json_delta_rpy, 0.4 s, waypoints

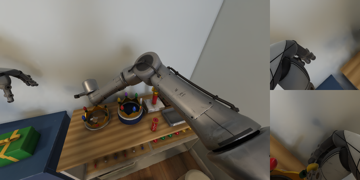R 679 242 122, 4 1 -100, 94 35 4, 12, tips 16 36 134, 26 64 136, 7 64 135, -11 47 60. L 546 487 341, 0 0 -100, -100 0 0, 104, tips 9 10 133, 25 -112 135, 6 -113 135, -11 -113 131. Base. Camera 141 -6 612, 79 -10 -61, -12 -99 0

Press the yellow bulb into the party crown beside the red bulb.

{"right": {"position": {"x": -0.3, "y": 0.9, "z": -10.2}, "rotation": {"roll": 0.0, "pitch": -0.4, "yaw": 0.0}, "grip": 0.00, "thumb": {"thumb_x": 2.0, "thumb_y": 26.1, "thumb_z": -10.9}, "index": {"index_x": -2.9, "index_y": -14.4, "index_z": -5.3}, "middle": {"middle_x": -1.2, "middle_y": -13.1, "middle_z": -6.0}, "ring": {"ring_x": 0.0, "ring_y": 0.1, "ring_z": 0.0}}, "left": {"position": {"x": 0.1, "y": -0.2, "z": 0.0}}}
